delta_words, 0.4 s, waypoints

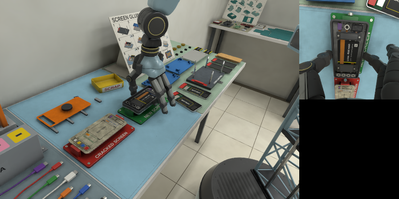R 25 436 664, 1 100 -1, 84 -1 -55, 79, tips 0 -56 176, 30 105 172, 0 46 178, -30 105 171. Camera 1285, 5 56 83, 100 -10 0

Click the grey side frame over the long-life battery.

R up 3 close 14t500510500i500491504m500488499r500490505
